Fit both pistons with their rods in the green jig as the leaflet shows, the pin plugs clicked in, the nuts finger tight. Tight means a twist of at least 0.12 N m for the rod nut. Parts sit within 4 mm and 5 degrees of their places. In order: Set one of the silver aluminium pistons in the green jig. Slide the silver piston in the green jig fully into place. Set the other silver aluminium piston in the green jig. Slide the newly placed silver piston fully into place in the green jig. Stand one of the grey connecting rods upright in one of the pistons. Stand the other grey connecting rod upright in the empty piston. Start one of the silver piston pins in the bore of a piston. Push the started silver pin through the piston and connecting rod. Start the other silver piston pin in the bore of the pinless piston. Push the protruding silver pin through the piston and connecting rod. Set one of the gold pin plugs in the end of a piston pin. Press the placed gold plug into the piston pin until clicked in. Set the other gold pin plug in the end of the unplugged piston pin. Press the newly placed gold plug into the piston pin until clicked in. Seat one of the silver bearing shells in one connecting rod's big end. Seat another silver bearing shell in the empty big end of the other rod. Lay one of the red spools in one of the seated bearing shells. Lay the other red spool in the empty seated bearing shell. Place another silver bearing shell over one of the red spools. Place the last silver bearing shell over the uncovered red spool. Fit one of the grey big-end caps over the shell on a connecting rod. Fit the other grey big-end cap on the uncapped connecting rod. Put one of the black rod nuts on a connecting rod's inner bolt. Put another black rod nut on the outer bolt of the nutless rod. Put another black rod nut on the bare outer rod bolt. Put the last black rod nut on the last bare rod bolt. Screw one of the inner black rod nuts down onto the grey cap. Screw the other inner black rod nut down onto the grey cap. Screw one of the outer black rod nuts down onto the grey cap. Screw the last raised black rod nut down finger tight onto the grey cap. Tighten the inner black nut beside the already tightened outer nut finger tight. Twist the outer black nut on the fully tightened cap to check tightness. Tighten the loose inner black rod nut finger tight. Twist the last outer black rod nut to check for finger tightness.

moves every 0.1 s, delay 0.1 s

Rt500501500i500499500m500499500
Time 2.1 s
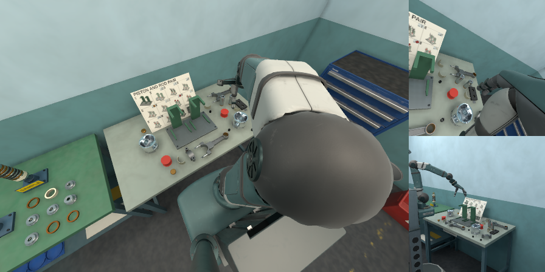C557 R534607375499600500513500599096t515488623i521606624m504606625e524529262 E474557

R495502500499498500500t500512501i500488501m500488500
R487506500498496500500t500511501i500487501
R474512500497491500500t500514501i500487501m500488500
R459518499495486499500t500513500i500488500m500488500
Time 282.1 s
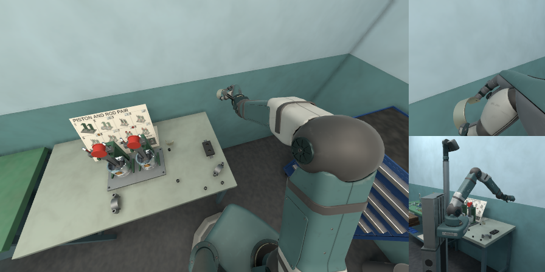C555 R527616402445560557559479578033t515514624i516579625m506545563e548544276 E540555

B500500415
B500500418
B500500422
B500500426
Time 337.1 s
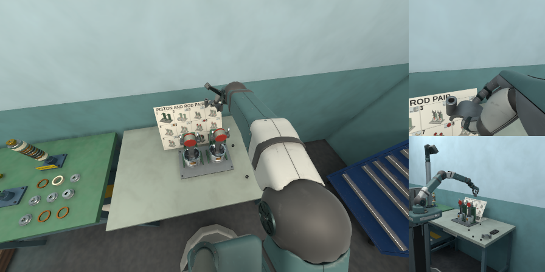C555 R513613381456586524548500588017t517524624i516567625m506545563e533552255 E579555

B579500500
Rt501520495 B577500500
B575500500
B574500500
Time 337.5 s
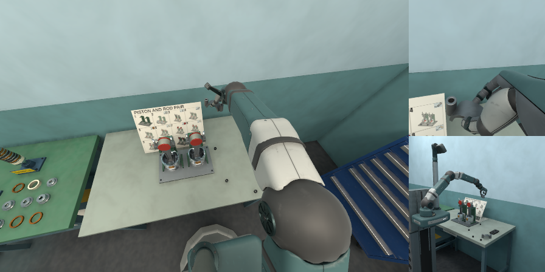C555 R513613381456586524548500588017t516524624i516567625m506545563e533552255 E579555

B572500500
B570500499
B568500500
B565500500
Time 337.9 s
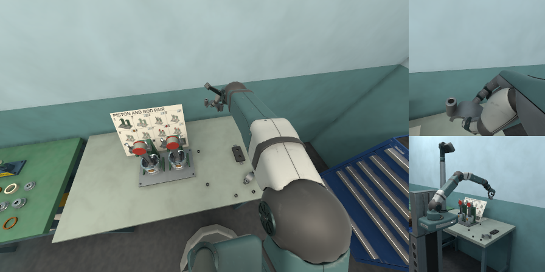C555 R513613381456586524548500588017t515524624i516567625m506545563e533552255 E579555

B563500500
B559500500
B556500500
B552500500
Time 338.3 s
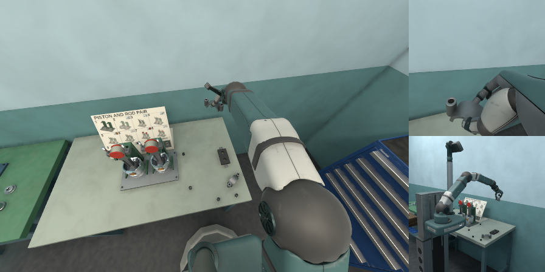C555 R513613381456586524548500588017t515524624i516567625m506545563e533552255 E579555

B549500499
B546500500
B542500500
B538500500
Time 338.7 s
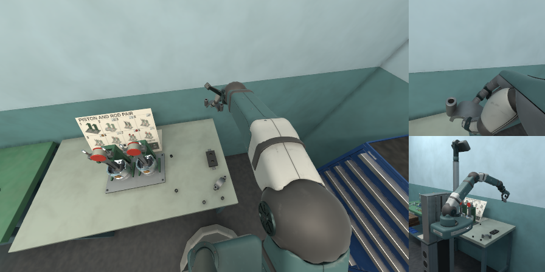C555 R513613381456586524548500588017t515524624i516567625m506545563e533553255 E579555

B533500500
B529500500
B525500500
B522500500
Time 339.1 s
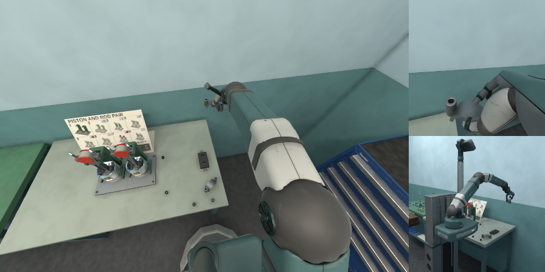C555 R513613381456586524548500588017t515524624i516567625m506545563e533552255 E579555

B517500500
B512500500
B507500500
hold
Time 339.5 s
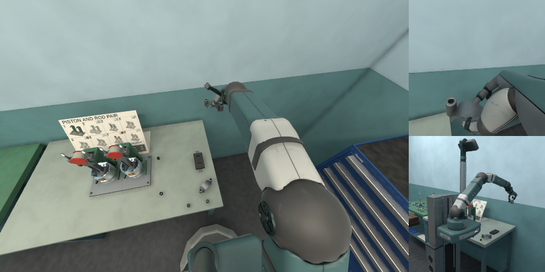C555 R513613381456586524548500588017t515524624i516567625m506545563e533552255 E579555

Rt504520494 B501500506
B500500517
B500500532
R498499499 B500500544
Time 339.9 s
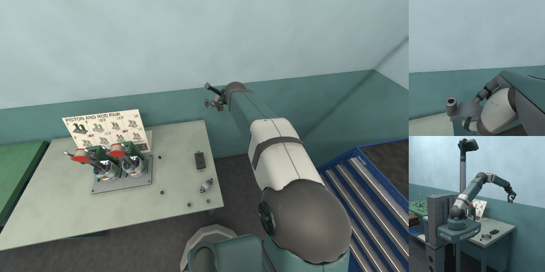C555 R513613381456586524548500588017t517524624i516567625m506545563e533552255 E579555

B500500555
R499499499 B500500564
R499498499 B500500572
B500500577
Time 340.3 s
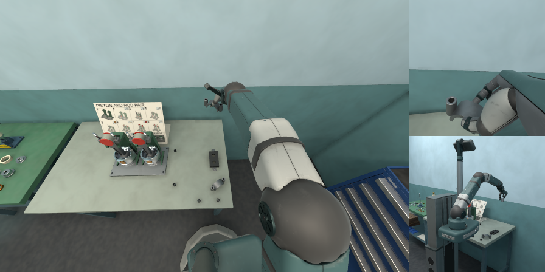C555 R513613381455586524548500588017t517524624i516567625m506545563e533552255 E579555

B500500581
B500500582
Rt501520495 B500500581
B500500577
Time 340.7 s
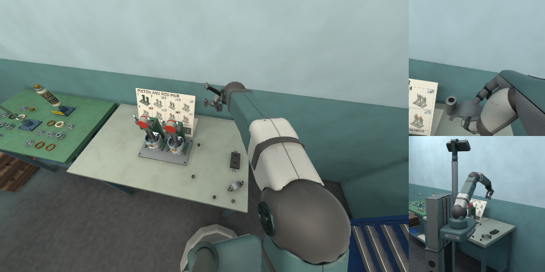C555 R513613381455586524548500588017t517524624i516567625m506545563e533552255 E579555

B500500573
B500500565
B500500555
B500500545
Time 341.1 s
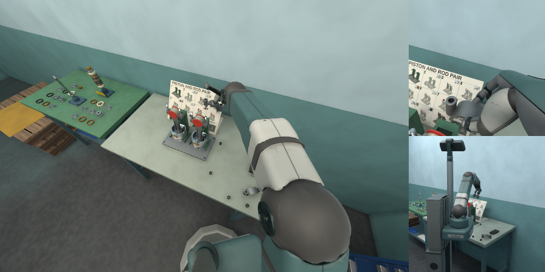C555 R513613381456586524548500588017t516524624i516567625m506545563e533552255 E579555

R501499499 B500500533
B500500520
R501498500
R502498500
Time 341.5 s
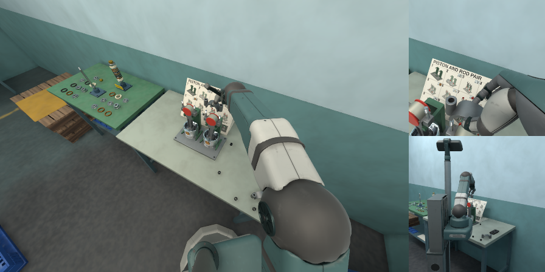C555 R513613381456586524548500588017t516524624i516567625m506545563e533553255 E579555

hold
hold
hold
R498503493500500501500
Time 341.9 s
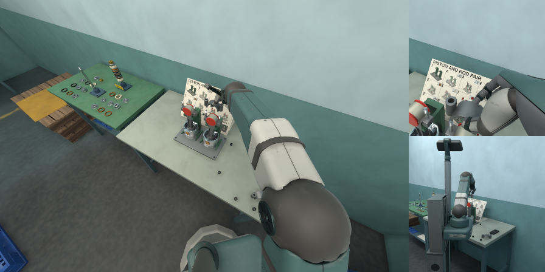C555 R513613381456586524548500588017t516524624i516567625m506545563e533553255 E579555

R496508488500501502500
R496513490500501502500
R499517496500501502500
R504516505500501501500
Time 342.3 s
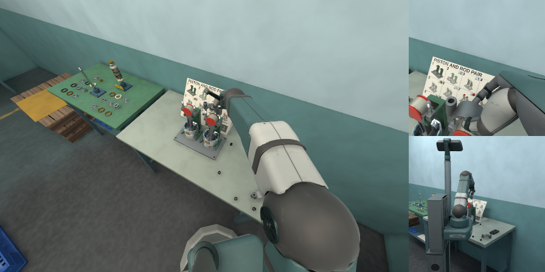C555 R512618378454585525550501587017t516524624i516567625m506545563e533551254 E579555

R507510511501501500500
R506503508
hold
hold
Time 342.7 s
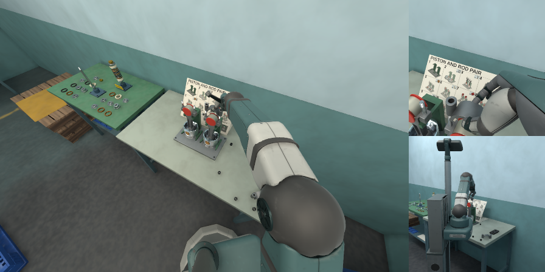C555 R514621381454585526550501586017t516524624i516567625m506545563e533554256 E579555

hold
hold
R500499500
R499501499501499500500
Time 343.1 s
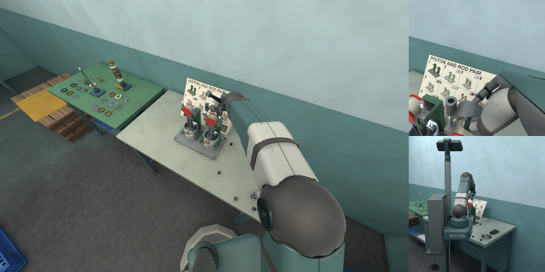C555 R514621381454585526550501586017t516524624i516567625m506545563e533554256 E579555

R497504498503499499500
R497508498
R498510498
R500511499
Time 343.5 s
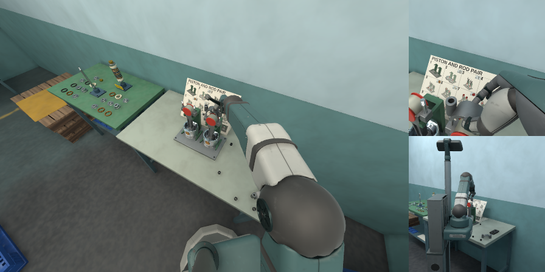C555 R513624381455585528549498587017t516524624i516567625m506545563e533554256 E579555

R500510500
R500510499500500500500
R500510499
R500511499
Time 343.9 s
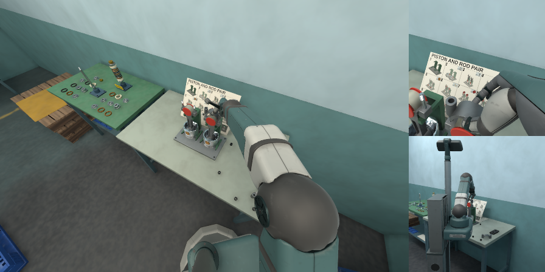C555 R513629381455585528549498587017t516524624i516567625m506545563e533555258 E579555

R500511500
R500510500
R500509499
R500506499
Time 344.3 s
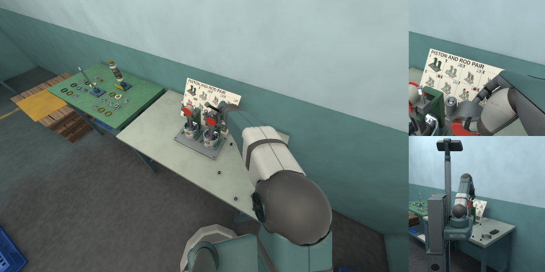C555 R513634381455585528549498587017t516524624i516567625m506545563e533557259 E579555

hold
hold
R500500499
hold
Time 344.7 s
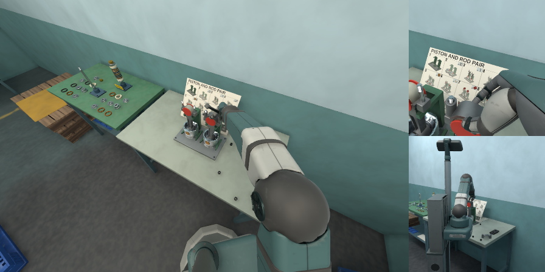C555 R513635381455585528549498587017t516524624i516567625m506545563e533557259 E579555

hold
Rt502510498i501490498
Rt500499500i500499500
Rt500498500i500502500
Rt500496500i500504500
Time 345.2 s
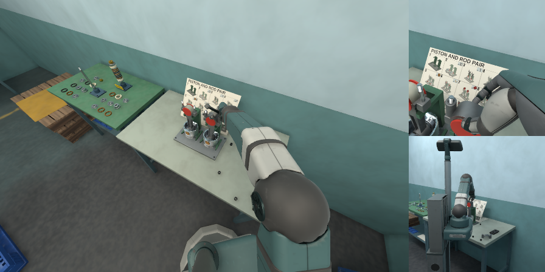C555 R513635381455585528549498587020t516522625i516569626m506545563e533557259 E579555

Rt500493500i500508500m500499503
Rt500493500i500509500m500499506
Rt500496500i500506500
Rm500500506
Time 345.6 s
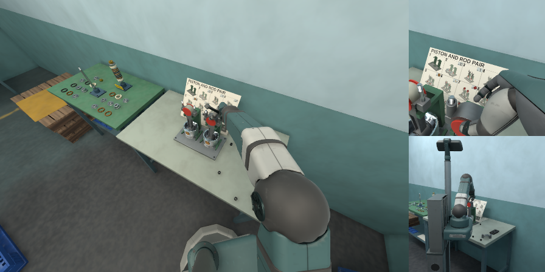C555 R513635381455585528549498587030t515516625i516578625m506543568e533557259 E579555

Rm500500506
hold
R500497500i499499500m500500503
R500490500
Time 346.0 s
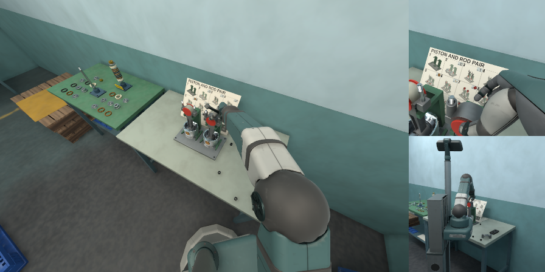C555 R513634381455585528549498587030t515516625i516578625m506543573e533557259 E579555

R500488500
R500492499
hold
hold
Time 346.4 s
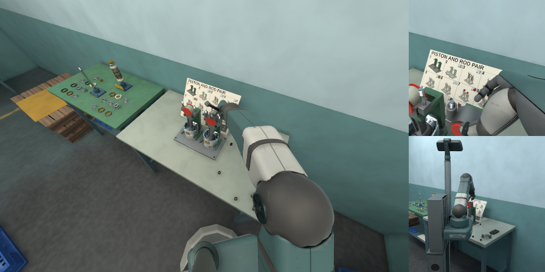C555 R513631381455585528549498587030t515516625i515577625m506543574e533556258 E579555

hold
R502491499t499497500i500504500
R507484498498503502500
R523484492491511507500t500497500
R541492485482520512500
